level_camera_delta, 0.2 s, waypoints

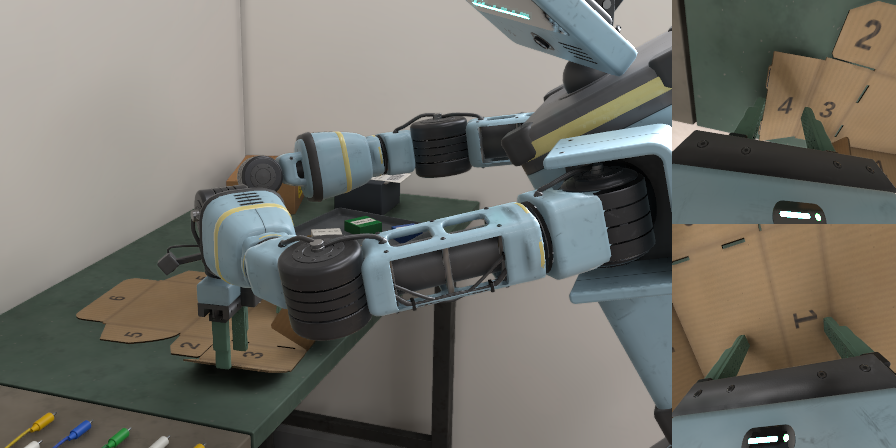R -149 663 1660, -10 95 -29, -95 0 31, 105. L -153 638 1411, 1 100 1, 30 -1 95, 51. Base. Camera 680, 0 30 95, 100 1 0

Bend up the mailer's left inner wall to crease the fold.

R501509498499500499501 L503488518486501504499 B500500500
